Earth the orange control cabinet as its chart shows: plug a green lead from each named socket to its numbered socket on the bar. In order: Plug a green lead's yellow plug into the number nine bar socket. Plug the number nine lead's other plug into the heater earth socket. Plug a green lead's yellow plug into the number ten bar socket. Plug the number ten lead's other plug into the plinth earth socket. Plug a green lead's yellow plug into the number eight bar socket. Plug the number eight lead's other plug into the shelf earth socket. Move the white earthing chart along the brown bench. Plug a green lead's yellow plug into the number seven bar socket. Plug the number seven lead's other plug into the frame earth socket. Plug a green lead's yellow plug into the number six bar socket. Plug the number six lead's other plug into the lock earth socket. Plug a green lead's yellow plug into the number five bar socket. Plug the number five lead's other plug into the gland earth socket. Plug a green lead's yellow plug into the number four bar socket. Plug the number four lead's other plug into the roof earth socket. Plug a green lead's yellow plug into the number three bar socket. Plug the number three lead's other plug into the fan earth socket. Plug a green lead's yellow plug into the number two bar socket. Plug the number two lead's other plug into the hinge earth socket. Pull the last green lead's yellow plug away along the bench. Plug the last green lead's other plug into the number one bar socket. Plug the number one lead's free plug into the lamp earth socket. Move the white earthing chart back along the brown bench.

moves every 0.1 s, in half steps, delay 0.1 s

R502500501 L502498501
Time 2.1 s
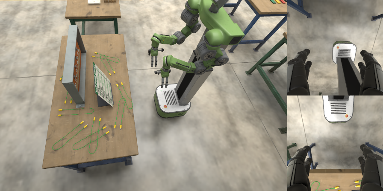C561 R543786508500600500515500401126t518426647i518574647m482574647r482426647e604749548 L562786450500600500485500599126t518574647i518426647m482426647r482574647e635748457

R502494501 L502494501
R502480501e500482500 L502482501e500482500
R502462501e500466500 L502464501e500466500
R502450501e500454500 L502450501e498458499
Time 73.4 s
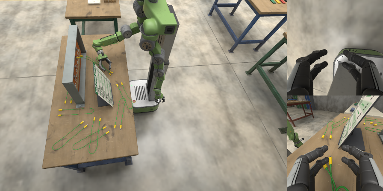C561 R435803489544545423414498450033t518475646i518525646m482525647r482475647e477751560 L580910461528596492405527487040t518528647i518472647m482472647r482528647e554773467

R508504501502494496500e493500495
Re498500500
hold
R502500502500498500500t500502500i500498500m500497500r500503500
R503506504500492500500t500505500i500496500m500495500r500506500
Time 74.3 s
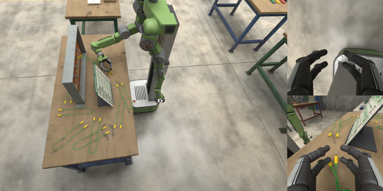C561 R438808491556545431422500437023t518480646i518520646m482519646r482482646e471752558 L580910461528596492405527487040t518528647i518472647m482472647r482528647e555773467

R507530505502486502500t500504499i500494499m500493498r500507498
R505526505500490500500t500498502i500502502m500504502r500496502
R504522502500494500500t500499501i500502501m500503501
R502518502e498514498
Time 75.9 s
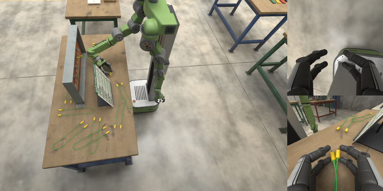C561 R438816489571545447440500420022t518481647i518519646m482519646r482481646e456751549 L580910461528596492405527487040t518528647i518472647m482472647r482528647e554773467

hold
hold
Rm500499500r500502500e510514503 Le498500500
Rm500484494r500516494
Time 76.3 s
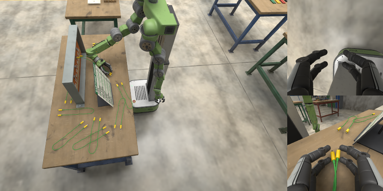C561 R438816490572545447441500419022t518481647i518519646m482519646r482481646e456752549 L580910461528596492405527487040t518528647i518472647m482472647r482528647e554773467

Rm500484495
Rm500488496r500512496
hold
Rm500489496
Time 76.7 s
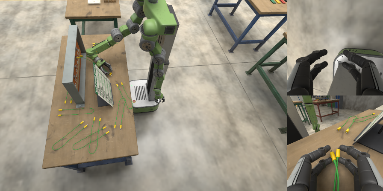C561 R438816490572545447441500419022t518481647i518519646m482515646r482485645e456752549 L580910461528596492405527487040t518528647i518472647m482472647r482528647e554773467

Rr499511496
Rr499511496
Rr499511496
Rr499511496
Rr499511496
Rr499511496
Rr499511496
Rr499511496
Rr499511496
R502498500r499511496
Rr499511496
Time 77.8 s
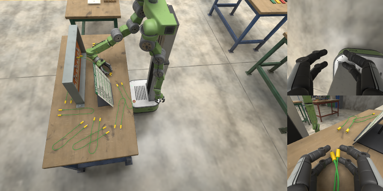C561 R438816490572545447441500419022t518481647i518519646m482515646r482485645e457752549 L580910461528596492405527487040t518528647i518472647m482472647r482528647e554773467

Rr499510496
Rr499510496
Rr499510497
Rr499510497
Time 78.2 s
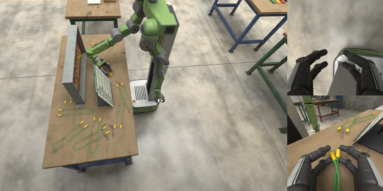C561 R438816489572545447441500419022t518481647i518519646m482516646r482485645e457752549 L580910461528596492405527487040t518528647i518472647m482472647r482528647e554773467

R502496500t500497500i500503500m500507501r500493501
R502488500t500494500i500506500m500512501r500487501
R502478502m500513501r500486501
R502468502m500506500r500493501
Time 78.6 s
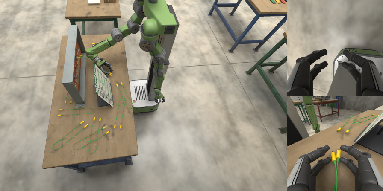C561 R438813489572545447441500419031t518476647i518524646m482525647r482475647e457751549 L580910461528596492405527487040t518528647i518472647m482472647r482528647e554773467

R502462500m500501500r500499500e513494506
R500462500500500500500m500498500r500502500e512498504
R500470500e508498503
R500484500e502496500
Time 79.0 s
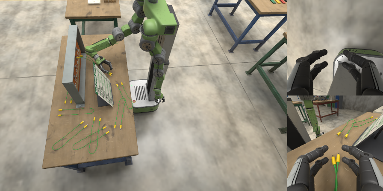C561 R438806489571546447440500420033t518475647i518525646m482525647r482474647e460751550 L580910461528596492405527487040t518528647i518472647m482472647r482528647e554773467

Rr500501500
hold
hold
R507498493505516507500
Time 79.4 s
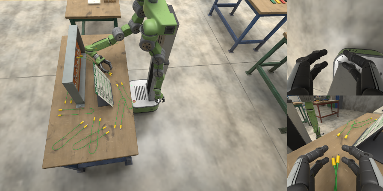C561 R438805489572546447441500420033t518475647i518525646m482525647r482475647e460750550 L580910461528596492405527487040t518528647i518472647m482472647r482528647e553773467

R512498485512532514500
R519498480518544516500
R519498474520550519500e605538534
R518506472522552517500e599536531 Le500500500
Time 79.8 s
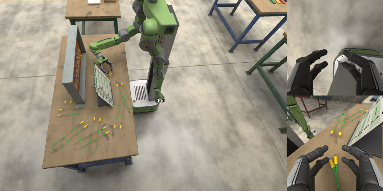C561 R440806484548560436420501440034t518475647i518525646m482525647r482475647e479757557 L580910461528596492405527487040t518528647i518472647m482472647r482528647e554773467

R514514474522550515500
R509524479517540510500
R504530484511528506500
R501532492506516503500
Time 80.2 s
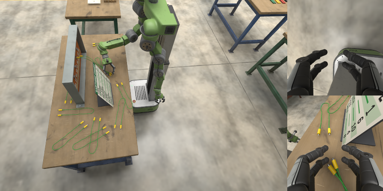C561 R442811479524572435406500466034t518475647i518525646m482525647r482475647e492762560 L580910461528596492405527487040t518528647i518472647m482472647r482528647e553773467

R500526498
R502518500502502500500
R500512502
R494506501
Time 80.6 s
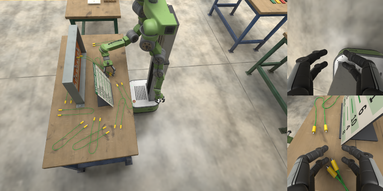C561 R441815479521573435405500469034t518475647i518525646m482525647r482475647e493763561 L580910461528596492405527487040t518528647i518472647m482472647r482528647e553773467

R486502502
R480500501
R479500503
R479500505
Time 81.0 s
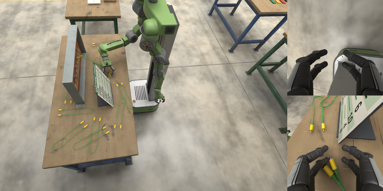C561 R438816479521573435405501469034t518475647i518525646m482525647r482475647e490763559 L580910461528596492405527487040t518528647i518472647m482472647r482528647e553773467

R479498507
R479498505
R477498503
R476500499
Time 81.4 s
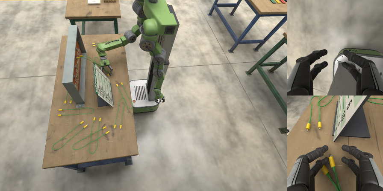C561 R433815480521573435405501469034t518475647i518525646m482525647r482475647e487762558 L580910461528596492405527487040t518528647i518472647m482472647r482528647e553773467

R476500497
R482500496
R490498499
R496488501
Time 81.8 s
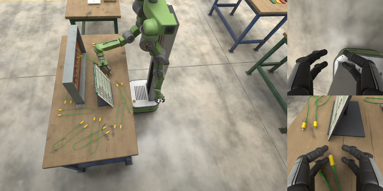C561 R429815479521573435405501469034t518475647i518525646m482525647r482475647e483761557 L580910461528596492405527487040t518528647i518472647m482472647r482528647e553773467

R501476508496500499500
R502456531482500496500
R504444549471500492500
R503460539477500493500
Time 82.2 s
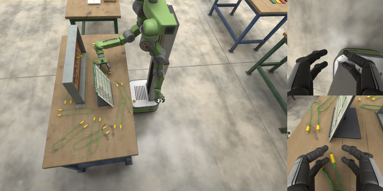C561 R430807484523565427405500470034t518475647i518525646m482525647r482475647e486761561 L580910461528596492405527487040t518528647i518472647m482472647r482528647e553773467

hold
R500498502
hold
hold
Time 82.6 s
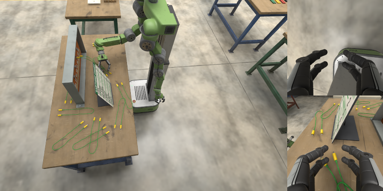C561 R430805486524562425405500469034t518475647i518525646m482525647r482475647e486761562 L580910461528596492405527487040t518528647i518472647m482472647r482528647e553773467

hold
R514482498502490500500
R529460496504480501500
R529440506502476500500
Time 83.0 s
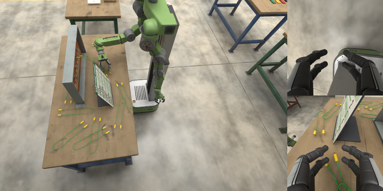C561 R434800486530563428408500461034t518475647i518525646m482525647r482475647e486759561 L580910461528596492405527487040t518528647i518472647m482472647r482528647e553773467

R522436519498476500500
R506464531489476493500
R496502534481472488500
R497536520480466485500
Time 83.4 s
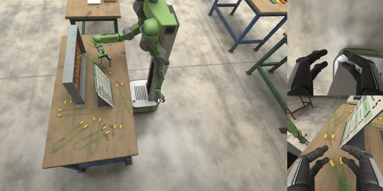C561 R436794491544556430415500447034t518475647i518525646m482525647r482475647e480755561 L580910461528596492405527487040t518528647i518472647m482472647r482528647e553773467

R506550503484464486500
R511544495489470491500
R511530493493478495500
R508516497496488498500
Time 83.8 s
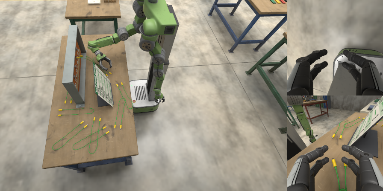C561 R437802491563545437429500429034t518475647i518525646m482525647r482475647e468754556 L580910461529596492405527487040t518528647i518472647m482472647r482528647e553773467

hold
hold
hold
R499510504500504500500t500503500i500497500m500497500r500503500
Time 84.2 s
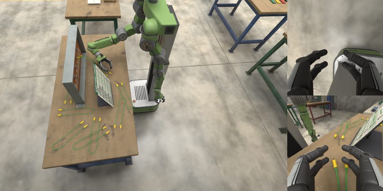C561 R438803491564545438430500428034t518475647i518525646m482525647r482475647e467754555 L580910461528596492405527487040t518528647i518472647m482472647r482528647e553773467

R499520506500508500500t500505500i500495500m500495500r500505500
R499528508502510500500t500505500m500495500r500505500
R499528508502510502500t500504499i500495499m500495499r500505499
R499530508500510502500t500511496i500484495m500484494r500516494
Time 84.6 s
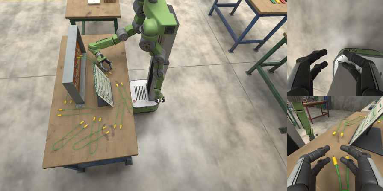C561 R437808492560546434426500433023t518481647i518520646m482520647r482480646e469757557 L580910461528596492405527487040t518528647i518472647m482472647r482528647e553773467

R501532506500508500500t500501500i500499500m500499500r500501500
R499528504500506500500t500497501
R499522504
R500516502i500503501
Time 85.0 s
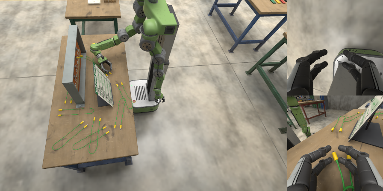C561 R437814493557546432423500436020t518482646i518518646m482518646r482482646e470759558 L580910461528596492405527487040t518528647i518472647m482472647r482528647e553773467

R502512500
R502506500
hold
hold
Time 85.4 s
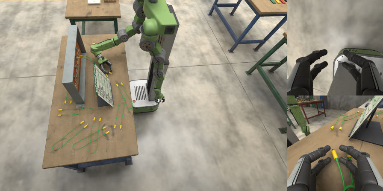C561 R437816493557546432423500436022t518481646i518519646m482518646r482482646e470760558 L580910461528596492405527487040t518528647i518472647m482472647r482528647e553773467

Rm500484494r500515495
Rm500483493r500516494
hold
Rm500493497r500506498
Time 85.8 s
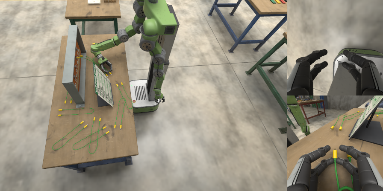C561 R437816493557546432423500436022t518481646i518519646m482509643r482490643e470760558 L580910461528596492405527487040t518528647i518472647m482472647r482528647e553773467

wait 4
Rr500505498
hold
hold
R500490502
R500480502
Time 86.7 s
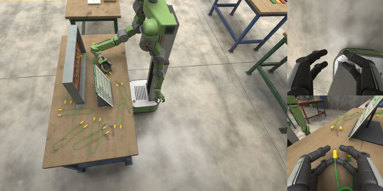C561 R437816493557546432423500436022t518481646i518519646m482509643r482490644e470760558 L580910461528596492405527487040t518528647i518472647m482472647r482528647e553773467

R502466500
R502456500
R502456500
R502464500
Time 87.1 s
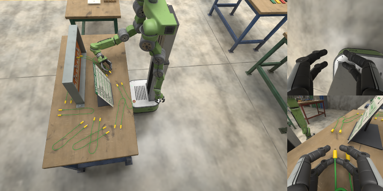C561 R437808493557546432423500436022t518481646i518519646m482509643r482490644e472757559 L580910461528596492405527487040t518528647i518472647m482472647r482528647e553773467

R500480500
hold
hold
hold
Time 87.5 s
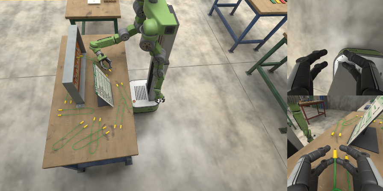C561 R437805493557546432423500436022t518481646i518519646m482509643r482490644e472756559 L580910461528596492405527487040t518528647i518472647m482472647r482528647e553773467

R500496498493514495500
R499494494485528490500
R495490489478542485500
R487484488472550484500
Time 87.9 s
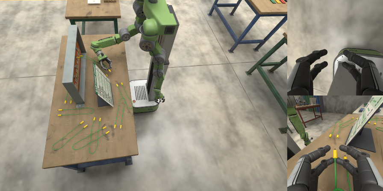C561 R437804491549538422415500447022t518481646i518519646m482509643r482490644e478760562 L580910461528596492405527487040t518528647i518472647m482472647r482528647e553773467

R481478489468556486500
R477472493465558487500
R474466499463558491500
R473462507464560495500
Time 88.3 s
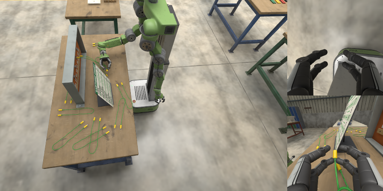C561 R431798488516514402401502484022t518481646i518519646m482509643r482490644e494765567 L580910461528596492405527487040t518528647i518472647m482472647r482528647e553773467

R472460514466562500500
R475458521469562502500
R478458529477564505500
R479462538485566508500
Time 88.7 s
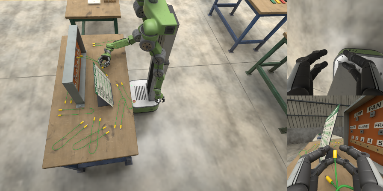C561 R424788492467491406406502533022t518481646i518519646m482508643r482490644e513767572 L580910461528596492405527487040t518528647i518472647m482472647r482528647e553773467

R482470548495566505500
R483484556506566501500
R479500568515562492500
R476514580520558482500
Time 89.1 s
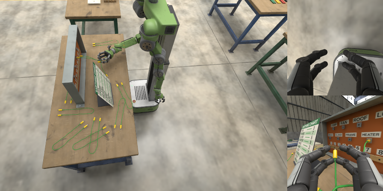C561 R419784503433491427426500568022t518481646i518519646m482508643r482490644e529764580 L580910461528596492405527487040t518528647i518472647m482472647r482528647e553773467

R474522593523556475500
R472528603522554467500
R471530611519552460500
R465530612516550458500e501470490
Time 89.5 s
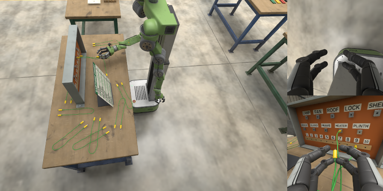C561 R413789523411517458458499591022t518481646i518519646m482508643r482490644e536760585 L580910461528596492405527487040t518528647i518472647m482472647r482528647e553773467

R440530593511544459500e470504468 Le504500499
R411528565507534463500
R391516530503520476500
R389502504502508488500
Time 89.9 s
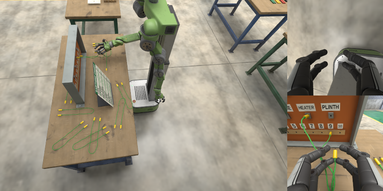C561 R400796541411543485483500599022t518481646i518519646m482508643r482490644e524762576 L580910461528596492405527487040t518528647i518472647m482472647r482528647e554773467

R408496494
R434492495
R466494498
hold
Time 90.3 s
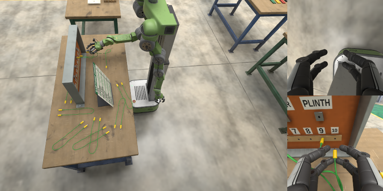C561 R382796540412546487485500599022t518481646i518519646m482508643r482490644e511763571 L580910461528596492405527487040t518528647i518472647m482472647r482528647e554773467

hold
hold
hold
hold
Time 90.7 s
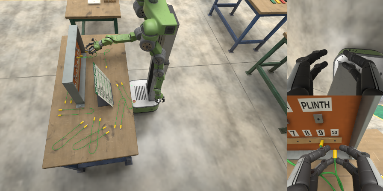C561 R382796540412546487485500599022t518481646i518519646m482508643r482490644e510763571 L580910461528596492405527487040t518528647i518472647m482472647r482528647e554773467

R496500499
hold
hold
hold
R484504498501502496500
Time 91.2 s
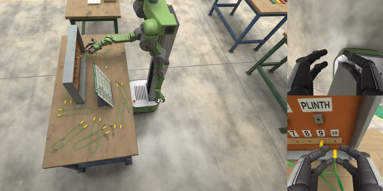C561 R382796540412546487485500599022t518481646i518519646m482508643r482490644e510763571 L580910461528596492405527487040t518528647i518472647m482472647r482528647e554773467

R468506496501502490500
R460504495
R462500495
R470500496
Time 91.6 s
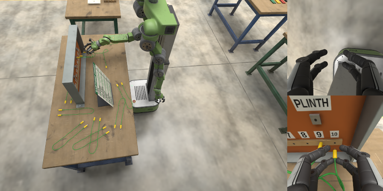C561 R375797539414550488486500599022t518481646i518519646m482508643r482490644e502763569 L580910461528596492405527487040t518528647i518472647m482472647r482528647e554773467

R476498497
R484498498
R488498498
hold
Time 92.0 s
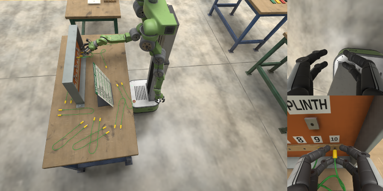C561 R371797539414550488486500599022t518481646i518519646m482508643r482490644e498763568 L580910461528596492405527487040t518528647i518472647m482472647r482528647e554773467

R494498499
hold
hold
R490498499
R484498498
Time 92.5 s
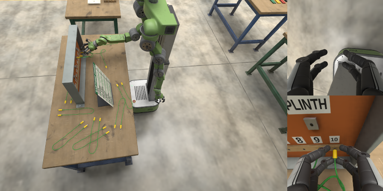C561 R370797538415550488486500599022t518481646i518519646m482508643r482490644e497763567 L580910461528596492405527487040t518528647i518472647m482472647r482528647e554773467

R478498497
R476498497
R474496497
R474494497
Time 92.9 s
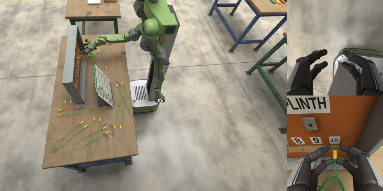C561 R369797538415551488486501599022t518481646i518519646m482508642r482490643e495762567 L581910461528596492405527487040t518528647i518472647m482472647r482528647e554773467

R484498500
R496500501
R504500501
R508502501
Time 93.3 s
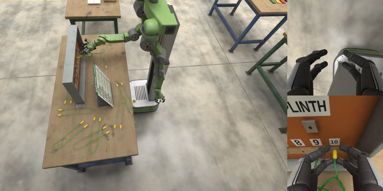C561 R369797538415551488486500599022t518481646i518519646m482508642r482490643e496762567 L580910461528596492405527487040t518528647i518472647m482472647r482528647e554773467

R506502501
hold
hold
Rt500495500i500505500m500518504r500484503
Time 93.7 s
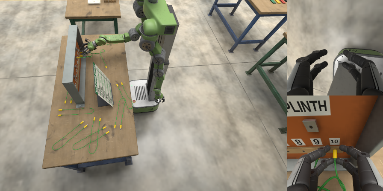C561 R369797538414550488486500599022t518481646i518519646m482508643r482490644e497763567 L580910461528596492405527487040t518528647i518472647m482472647r482528647e554773467

Rt500494500i500506500m500523504r500480503
R504498502m500522504r500481503
R510496503m500506501r500494501
R526494503m500498500r500501500
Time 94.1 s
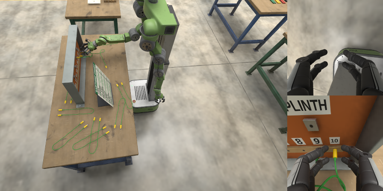C561 R370797538414550488486500599033t518475646i518524646m482529647r482472647e498763568 L580910461528596492405527487040t518528647i518472647m482472647r482528647e554773467

R540490505
R547488508r500503499
R547486508r500502500
R538488505500502500500
